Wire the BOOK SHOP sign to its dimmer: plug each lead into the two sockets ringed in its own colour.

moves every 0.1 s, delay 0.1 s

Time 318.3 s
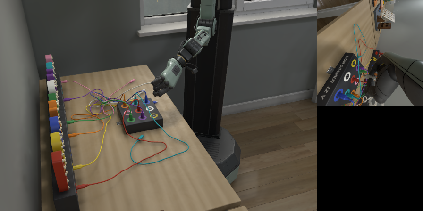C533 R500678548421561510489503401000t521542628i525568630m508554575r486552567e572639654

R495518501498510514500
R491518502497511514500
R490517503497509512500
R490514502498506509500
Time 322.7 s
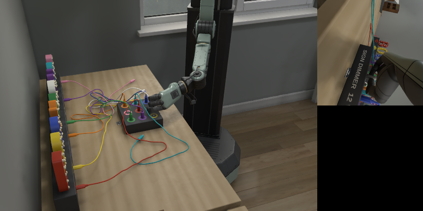C533 R494697550412540524469490405000t519543627i525568630m508554575r486552567e569639643

R500513504
hold
hold
hold
R499506504t506514494i503484491m500500501r500499501
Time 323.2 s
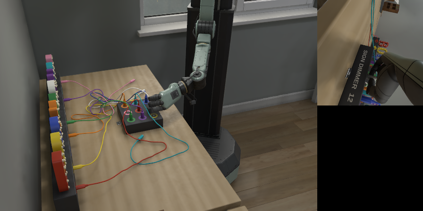C533 R494698550412540524469490405000t518543626i525568630m508554575r486552567e569639642

R500502504t505506498i501494496m500499506r500498505
R500502503t504496501i499505499m500499507r500497508
Rt503493502i498508500m500498510r500499506
Rt503492502i499508500m500498506r500499507
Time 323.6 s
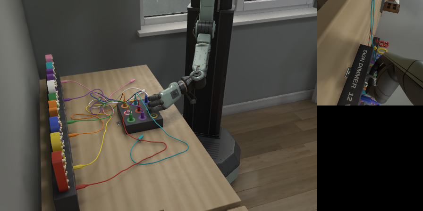C533 R494697550412541525469491405000t520542627i524570630m508553580r486550572e569639643

R502499500i499506501m500499505r500499506
R505497498t500499500i499502500m500501504
R508496498
R511492497t500501500i500499500
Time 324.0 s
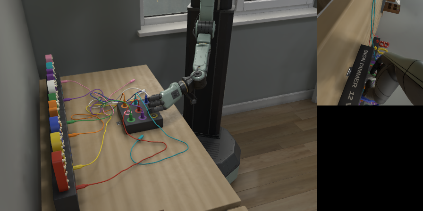C533 R495697551412540525469491405011t522535629i523578630m508551588r486548580e569639644

R514487497
R514483497i500499500
R512483497
R508487498
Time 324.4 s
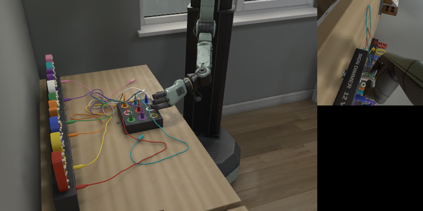C533 R500692549412540525470491405010t522536629i523578630m508552590r486548580e570639645

R504493499
R501497499
hold
R500500500
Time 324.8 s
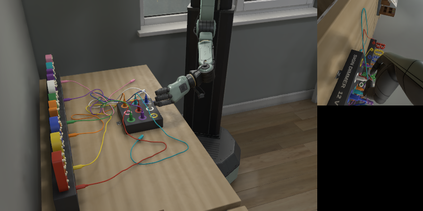C533 R503688548412540525469491405010t522536629i523577630m508552590r486548580e570639646

hold
hold
R500493500
R500487500
R500486500
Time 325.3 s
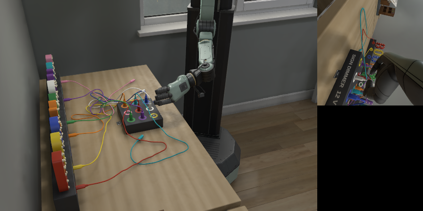C533 R503686548412540525469491405010t522536629i523577630m508552590r486548580e570639646

R500487500
R500492500
hold
hold
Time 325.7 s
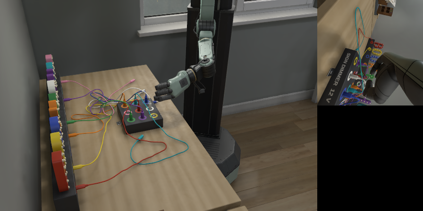C533 R503682548412540525469491405010t522536629i523577630m508552590r486548580e570639648

R500500500
R500495500e500495500
R500487500e500486501
R500480500e500480501
R500476500e500479501
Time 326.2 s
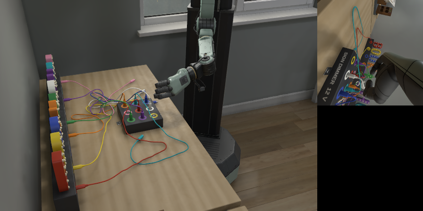C533 R503678548412540525469491405010t522536629i523577630m508552590r486548580e570637648

R500475500e500480501
R500478500e500480501
R500485500e500480500
Re500487499
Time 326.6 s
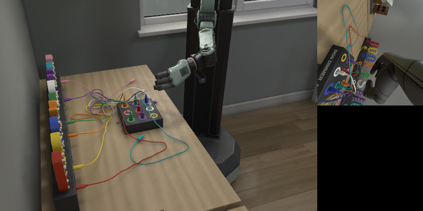C533 R503667548412540525469491405010t522536629i523577630m508552590r486548580e570628648

R500499500
hold
hold
hold
hold
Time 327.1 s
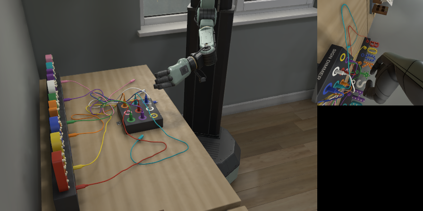C533 R503667548412540525469491405010t522536629i523577630m508552590r486548580e570624648

B505500500
B515500500
B526500500
B535500500
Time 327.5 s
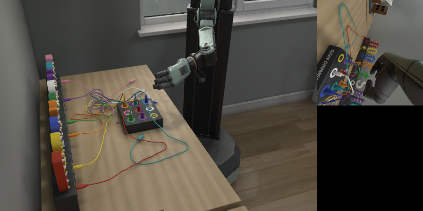C533 R502666545412540525469491405010t522536629i523577630m508552590r486548580e569624645

B543500501
B549500501
B554500501
B557500500
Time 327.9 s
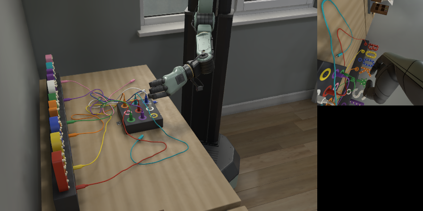C533 R496667526412540525469491405010t522536629i523577630m508552590r486548580e564624628

B559500500
B557500500
B554500500
B550500500
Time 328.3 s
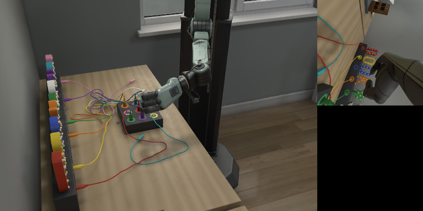C533 R489667501412540525469491405010t522536629i523577630m508552590r486548580e557624603

B543500500
B535500500
B526500500
B516500500
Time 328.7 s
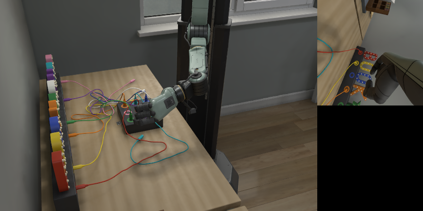C533 R484667484412540525469491405010t522536629i523577630m508552590r486548580e552624584

hold
hold
hold
hold
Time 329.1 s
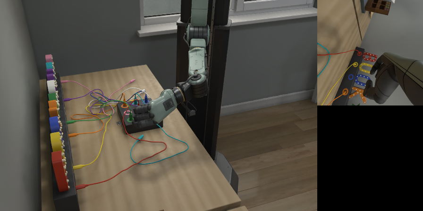C533 R484667482412540525469491405010t522536629i523577630m508552590r486548580e551624580

hold
hold
hold
hold
